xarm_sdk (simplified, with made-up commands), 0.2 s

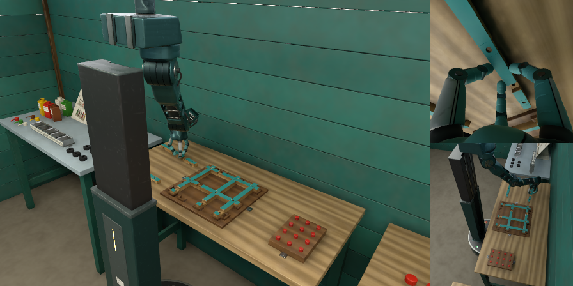R 452 310 27, -1 -1 -100, 38 -92 1, 34, tips 0 -25 152, 22 13 153, -22 12 153. Base. Camera -639 -831 836, 70 57 -43, 64 -77 2
arm.set_servo_cartesian([452.0, 309.7, 26.7, 179.6, 0.6, 22.5])
arm.set_gripper_position(196)
arm.move_thumb(0.0, -25.5, 152.3)
arm.move_index(22.1, 12.7, 152.9)
arm.move_middle(-21.6, 12.5, 152.8)
base.move(0.0, 0.0, 0.0)

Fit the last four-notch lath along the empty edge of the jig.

arm.set_servo_cartesian([452.1, 309.8, 18.6, 179.6, 0.4, 22.6])
arm.set_gripper_position(85)
arm.move_thumb(0.0, -20.5, 152.3)
arm.move_index(17.1, 9.7, 152.9)
arm.move_middle(-16.6, 9.5, 152.8)
base.move(-0.1, 0.0, 0.0)
